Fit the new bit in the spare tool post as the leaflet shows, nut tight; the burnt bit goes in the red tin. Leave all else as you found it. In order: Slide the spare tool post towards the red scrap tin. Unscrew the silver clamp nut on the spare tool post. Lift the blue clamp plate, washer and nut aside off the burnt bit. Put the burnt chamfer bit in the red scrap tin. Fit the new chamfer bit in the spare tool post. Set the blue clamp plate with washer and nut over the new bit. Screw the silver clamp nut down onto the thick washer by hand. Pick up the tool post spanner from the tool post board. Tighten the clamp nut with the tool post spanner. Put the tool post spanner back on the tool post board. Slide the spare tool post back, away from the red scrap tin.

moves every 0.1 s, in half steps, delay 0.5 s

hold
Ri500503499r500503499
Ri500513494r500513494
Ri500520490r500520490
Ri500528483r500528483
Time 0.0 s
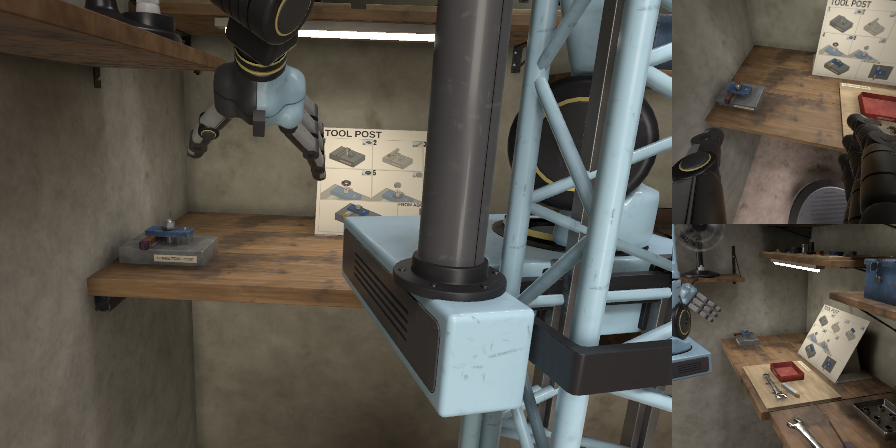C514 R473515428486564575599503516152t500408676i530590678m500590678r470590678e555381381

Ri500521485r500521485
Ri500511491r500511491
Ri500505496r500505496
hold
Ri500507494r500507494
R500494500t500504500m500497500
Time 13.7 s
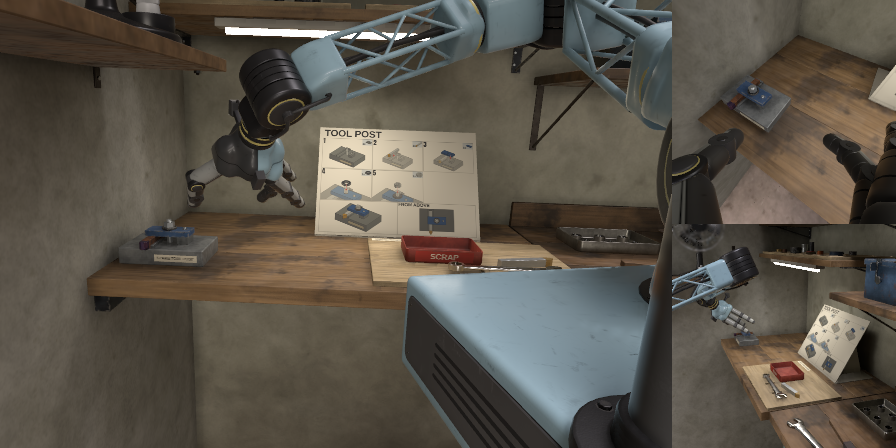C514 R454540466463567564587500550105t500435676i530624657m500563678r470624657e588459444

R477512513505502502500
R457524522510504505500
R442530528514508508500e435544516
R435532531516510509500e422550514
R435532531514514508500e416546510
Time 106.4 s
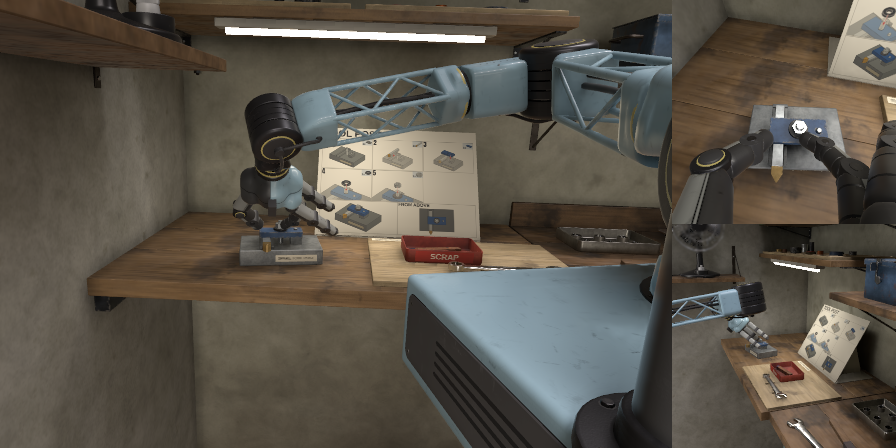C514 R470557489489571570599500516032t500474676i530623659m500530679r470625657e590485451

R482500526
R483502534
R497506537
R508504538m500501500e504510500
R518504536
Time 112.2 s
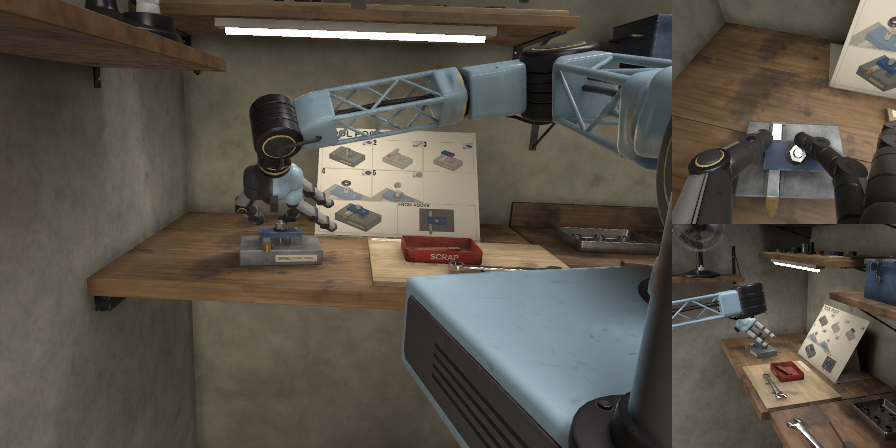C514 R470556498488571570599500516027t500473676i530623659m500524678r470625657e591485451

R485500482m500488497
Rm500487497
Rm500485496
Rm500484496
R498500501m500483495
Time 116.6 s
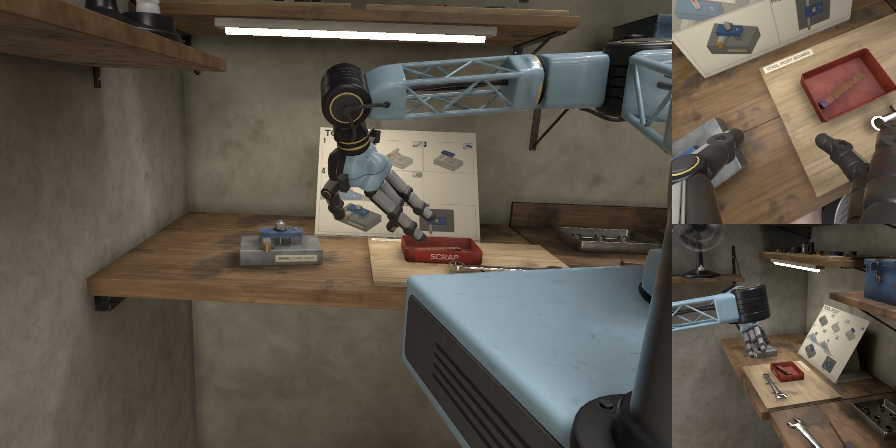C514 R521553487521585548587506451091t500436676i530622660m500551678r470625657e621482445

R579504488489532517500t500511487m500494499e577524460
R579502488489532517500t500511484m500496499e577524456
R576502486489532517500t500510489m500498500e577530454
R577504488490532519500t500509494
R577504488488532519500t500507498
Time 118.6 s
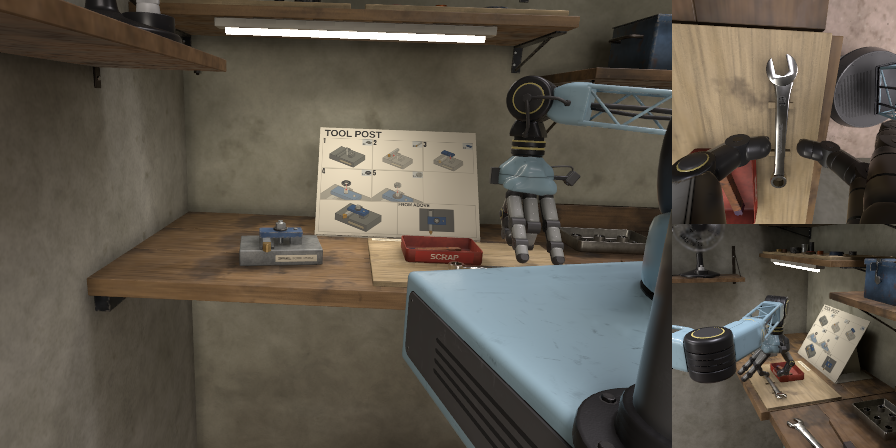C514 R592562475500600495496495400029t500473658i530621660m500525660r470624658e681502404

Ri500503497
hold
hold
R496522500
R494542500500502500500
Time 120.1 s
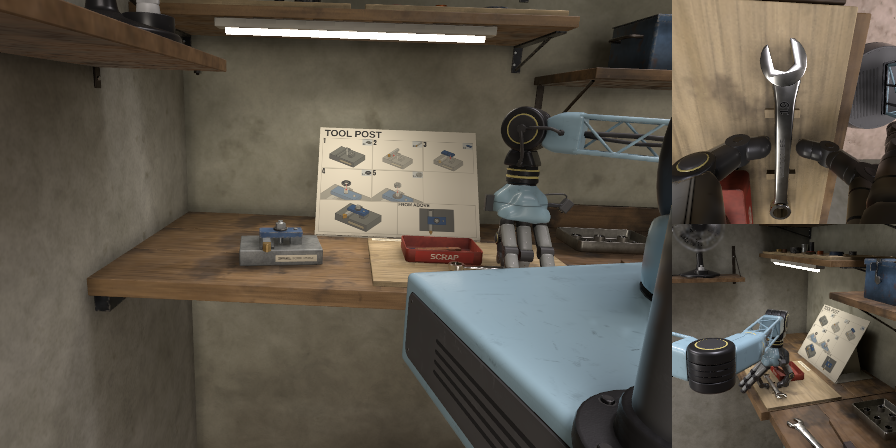C514 R591575475499600496495496400028t500473658i530625657m500524660r470622659e680509404

hold
Rt500503500m500497500r500502498
Rt500505500m500495500
hold
Rm500495500r500503497
Rt500498500m500495500
Rm500495500
Rt500500499i500499501m500498499
Rt500504499i500494505m500495497r500501499
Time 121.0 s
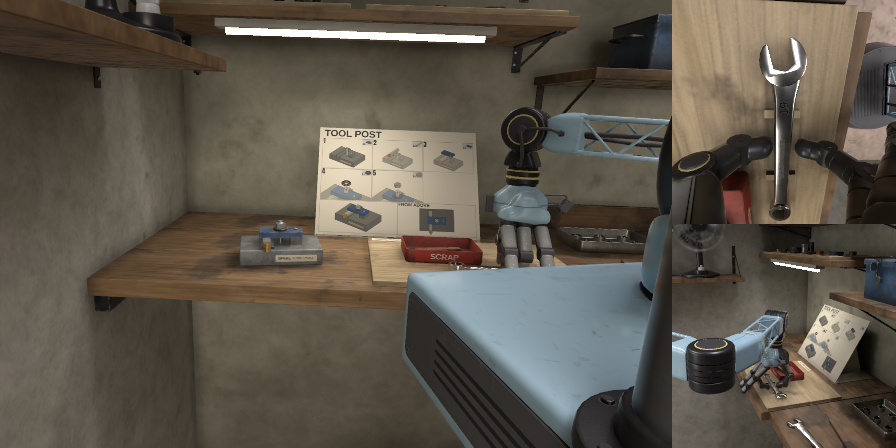C514 R591575475499600496495496400023t500475658i530625657m500522660r470622660e680509404

R501502502t500507497i500493506m500492495r500496503
R500502500i500492506m500491495r500493505
Rt500507497i500492506m500490495r500493505
Rt500507498i500492506r500496503
R500502500i500492505r500499500
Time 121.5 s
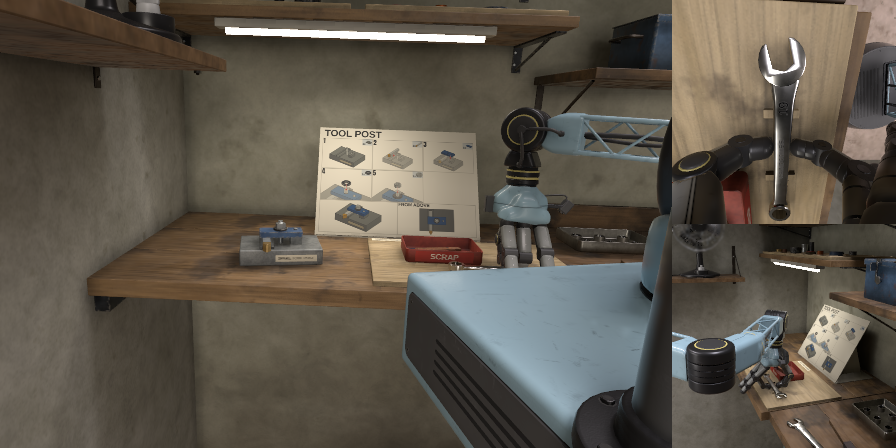C514 R591575475499600496495496400017t500476657i530624657m500517660r470621660e680509404

Ri500492505r500501499
Rt500506498i500492505r500501499
Ri500492505
Ri500492505
Ri500493504
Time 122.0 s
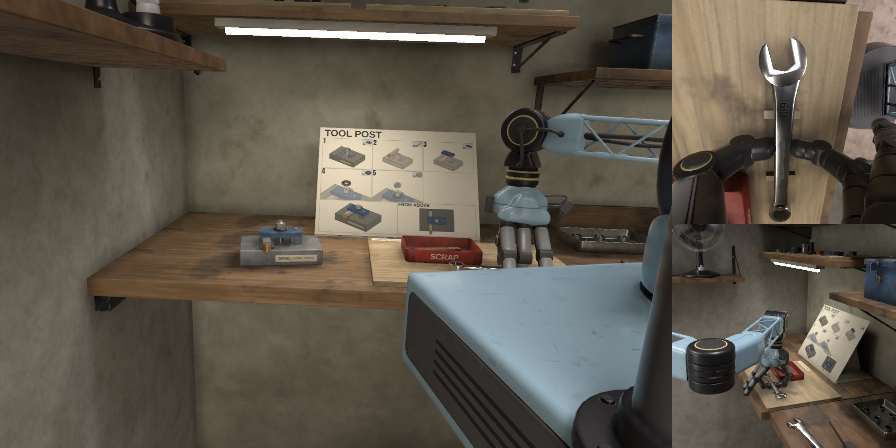C514 R591575475499600496495496400014t500478657i530612667m500516659r470607671e680509404

hold
hold
R500490500
R500478500
R500456500
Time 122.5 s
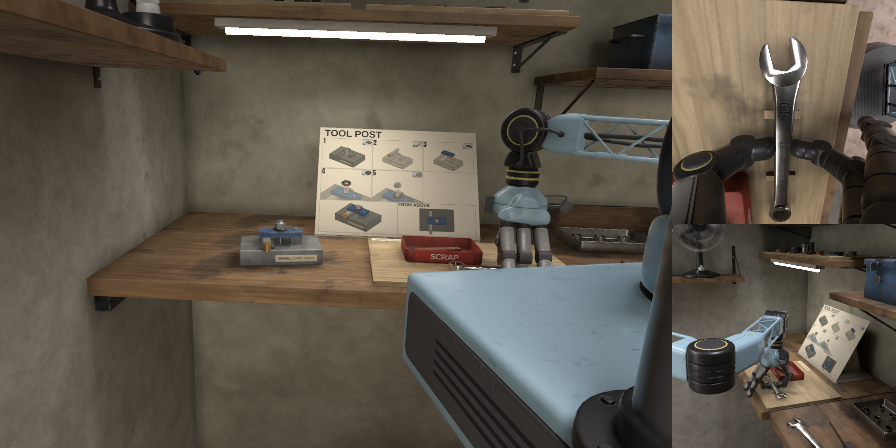C514 R591575475499600496495496400014t500479657i530600674m500516659r470603673e680509404

R500440500e499470503
R498430501500496500500
R493434503500492500500
R484444508499480498500
R473460514500468500500e476484528
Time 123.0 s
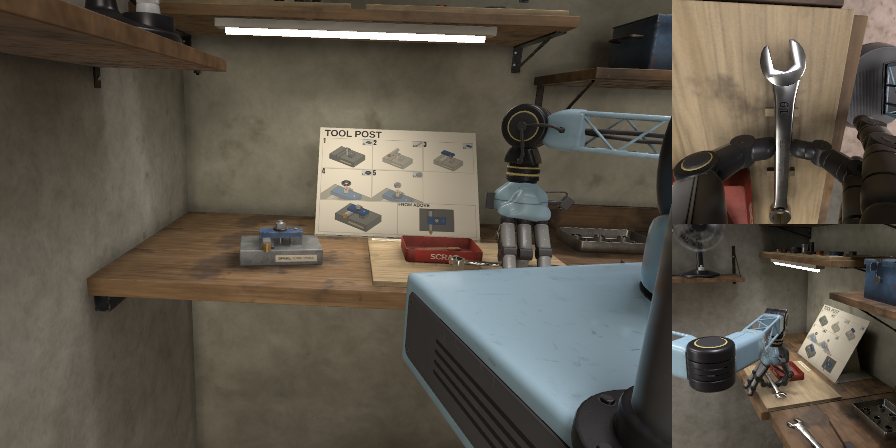C514 R591572475499600496495496400015t500478657i530597676m500516659r470603673e680508404

R462476523500454500500e469496537
R454490526500444500500e461500544
R447496529500436500500e454496549
R443500530502434499500e456500547
R444500532502432499500e452504548
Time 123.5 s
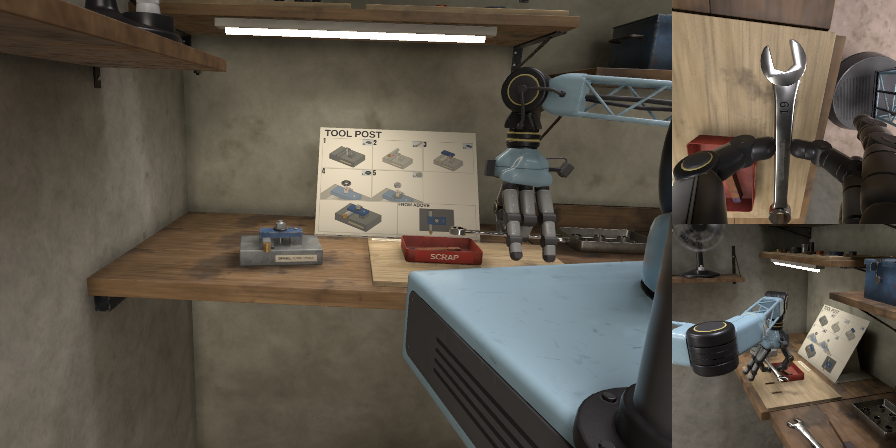C514 R589557476500600496506496400015t500478657i530597676m500516659r470603673e679499406

R443502530500432500500e451506546
R443502530501432502500e453502541
R445500529503432501500e453502539
R445498531503432501500e454502536
R443500530502432499500e450502538
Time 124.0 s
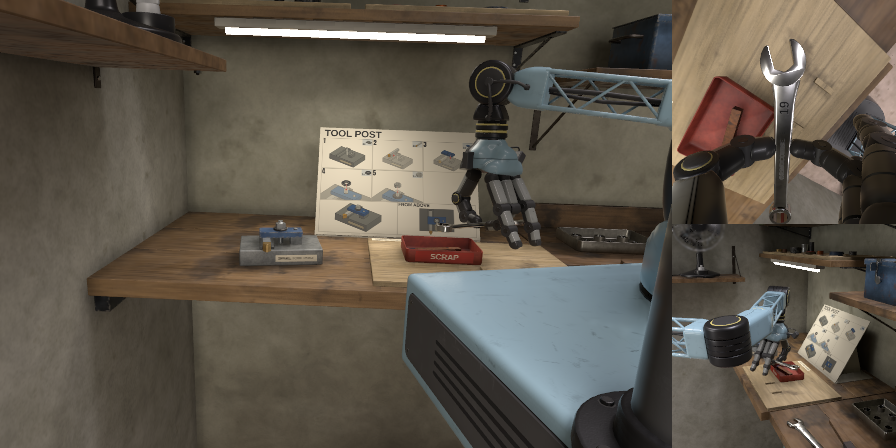C514 R576555483502600497556496417015t500478657i530597676m500516659r470603673e669498417

R445502529500434500500
R445502529500434500500
R445502529503432501500
R443498530503432501500e451506529
R443498530501432502500
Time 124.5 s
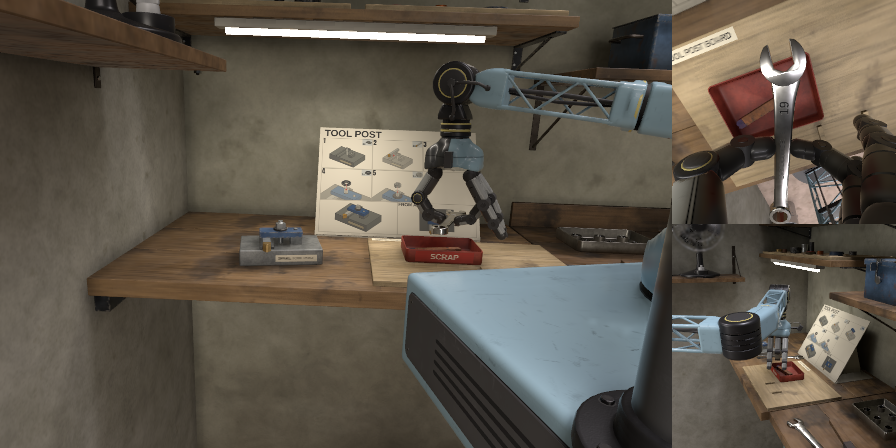C514 R561555491504600498594496466015t500478657i530597676m500516659r470603673e656499428

R444500532501432502500
R445498531503432501500
R445500529503432501500e453500522
R445502529502432499500e447506524
R445502531502434499500
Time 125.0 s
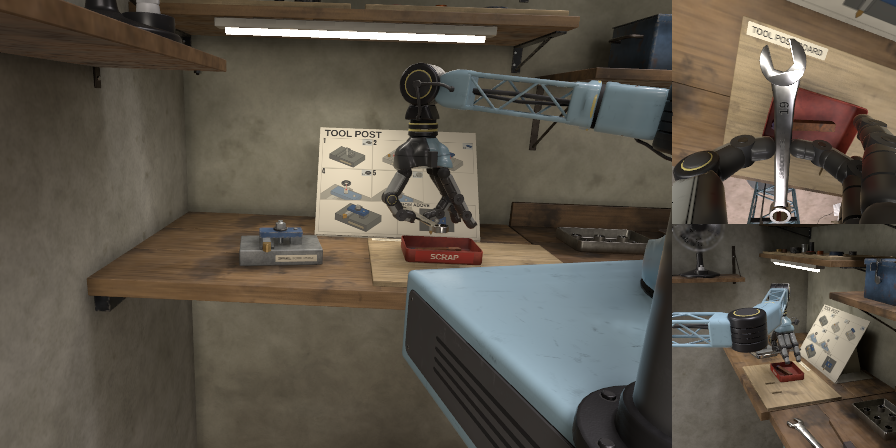C514 R546556499504600500596496527015t500478657i530597676m500516659r470603673e642499437

R445498529501434502500
R445500529501432502500
R445500531503432501500e447504518
R445500531503432501500
R445500531502432499500
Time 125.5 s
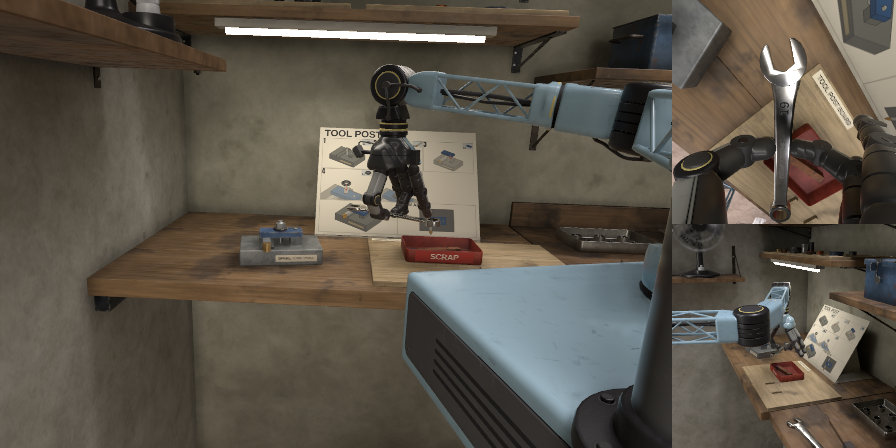C514 R532556507503600502562496578015t500478657i530597676m500516659r470603673e628499444

R445500531502432499500
R445502529503432501500
R447502529501434502500e444504510
R448502520500442500500e445508508
R452508507500454500500
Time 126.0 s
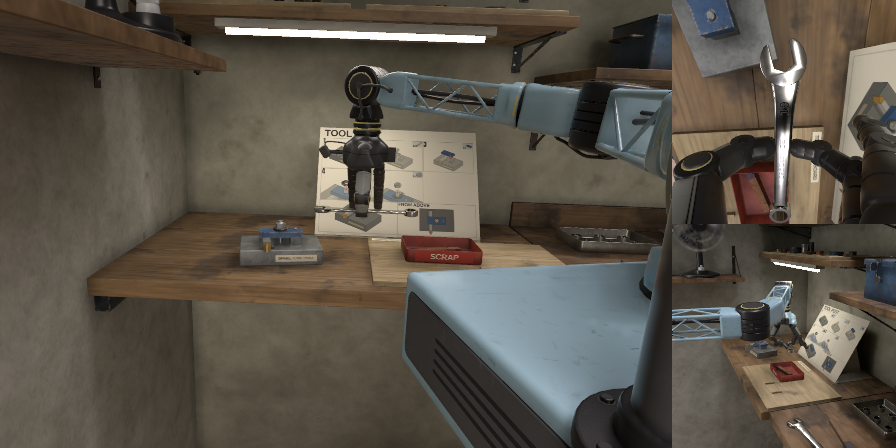C514 R517556515500600503505497600015t500478657i530597676m500516659r470603673e614500449

R458514486499472498500
R470520471497488497500
R482514475
R494504489
hold
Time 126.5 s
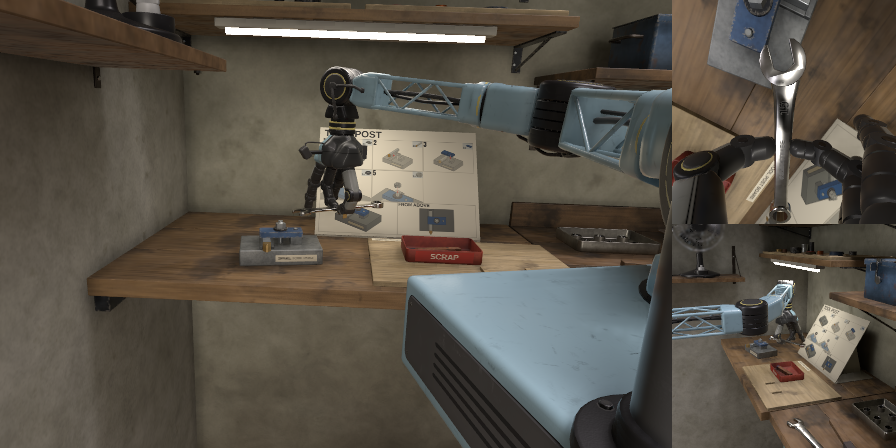C514 R503557522499600502450497586015t500478657i530597676m500516659r470603673e598499452

R500498500
hold
R498500494
R496500491
R494502489501500502500
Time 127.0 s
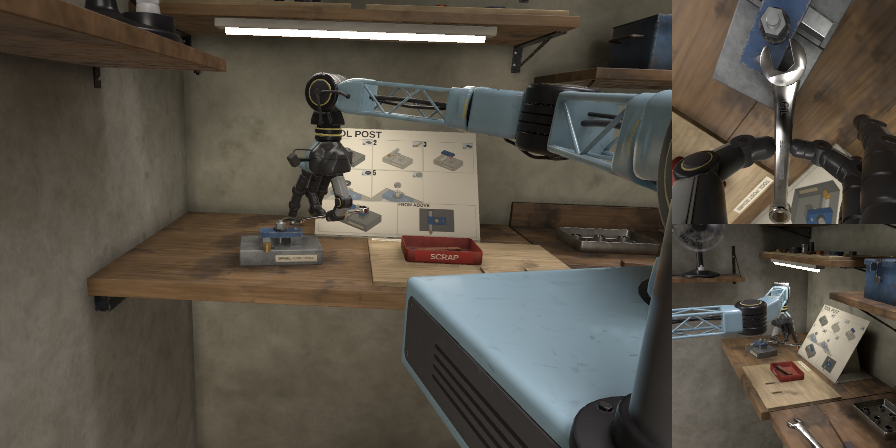C514 R497561518500600501442499581015t500478657i530597676m500516659r470603673e593501453

R495504493
R499508496
R499510498
R499510498
R499506496
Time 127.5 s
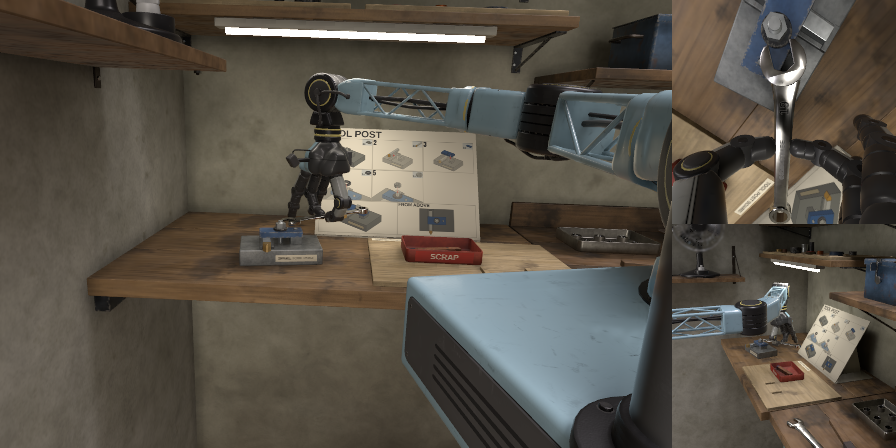C514 R497561517500600501442499582015t500478657i530597676m500516659r470603673e593501453

R499502496
R495500498
R493500498
R490500502500496500500
R489498504500490500500
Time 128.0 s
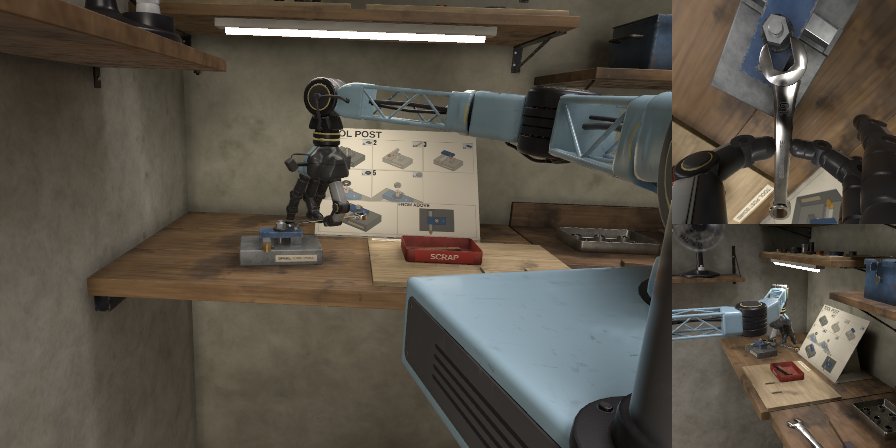C514 R496563516499600501442499582015t500478657i530597676m500516659r470603673e594502453

R487498505502486499500
R488498502502486499500
R487498499500488500500
R487498494500492500500
R488498490
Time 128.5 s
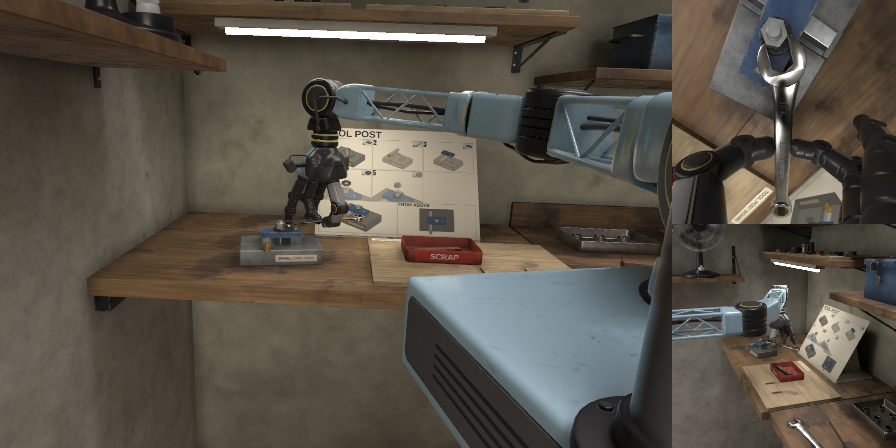C514 R495564516499600501441499580015t500478657i530597676m500516659r470603673e593502453

R491498486t500507497i500499500m500489495
R494498489
R494496489
R495496491t500508497i500499500m500490496
hold
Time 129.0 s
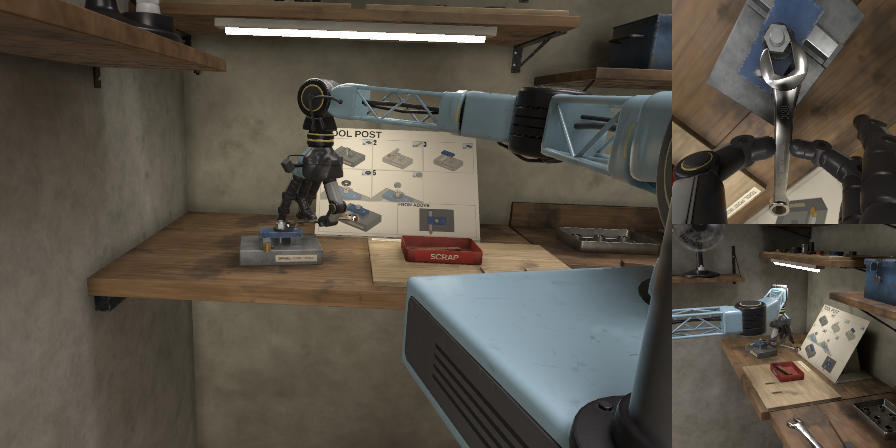C514 R492564516499600501433499574012t500479657i530597676m500515659r470603673e590502453

hold
Rt500509495m500488494
hold
R500492500
R500482500
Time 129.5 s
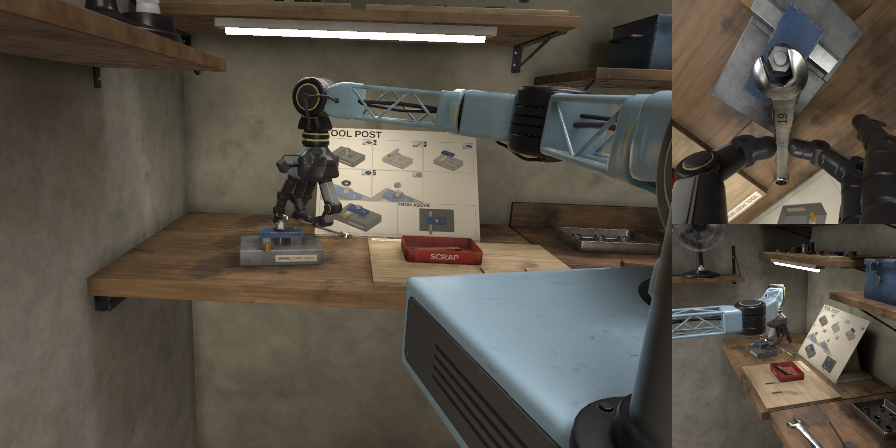C514 R490563513499600501433498574012t500480658i530595676m500515660r470603673e590502453

R506476500e504496500
R516480498500502500500
R528490496500506500500
R537498495500508500500
R538498494501510502500
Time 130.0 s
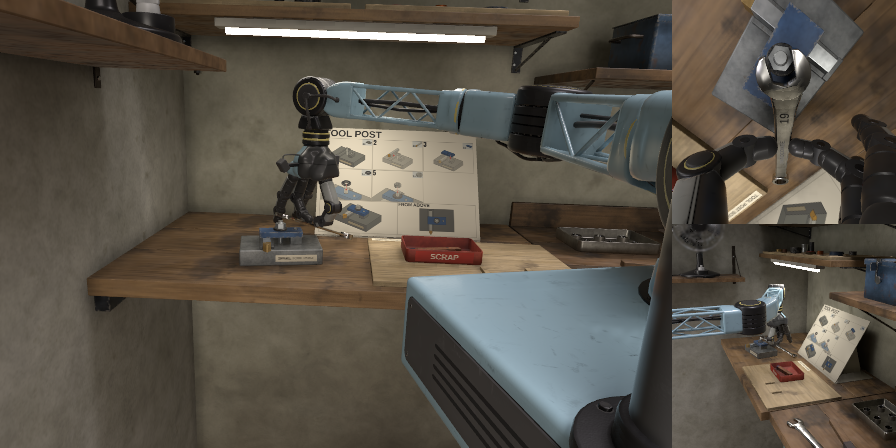C514 R490563514499600501433498574012t500480658i530595676m500515661r470603673e590502453

R543498495501510502500
R543498495501508502500
R541498495500508500500
R540498493500510500500
R540500493500510500500
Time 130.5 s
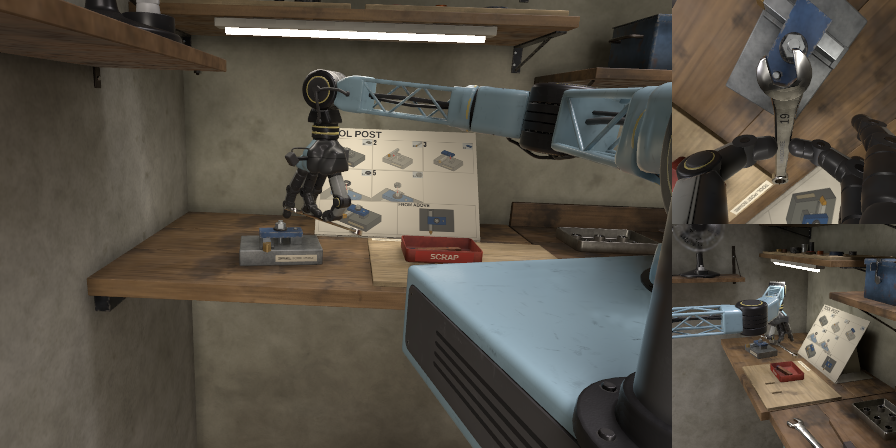C514 R496559513499600502436498577012t500480658i530595676m500516661r470603673e595501452

R540500493500508500500e538510494
R535504496501506502500e535510491
R523510498499504503500e526514495
R511512500497502503500
R501520497497502503500
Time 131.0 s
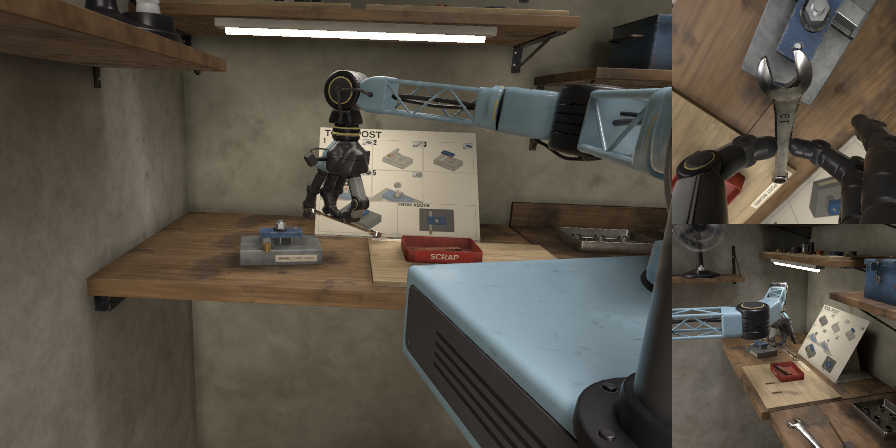C514 R507559512498600503443496582012t500480658i530595676m500516661r470603673e606501451

R497524497497500503500
R494520496496500506500
R494518496496500506500
R497518497498500505500
R497518497498500505500
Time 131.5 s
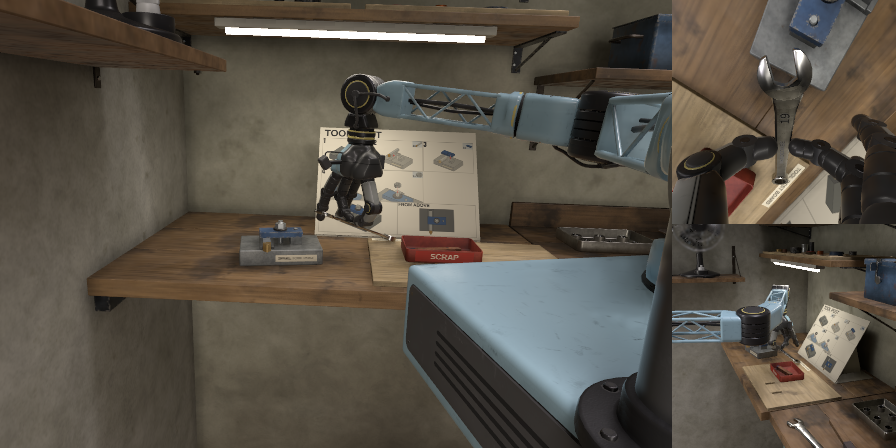C514 R513562511496600502447496585012t500480658i530595676m500516661r470603673e614503449

R497518497498500505500
R496518500498500505500
R497512499
R499506498
hold
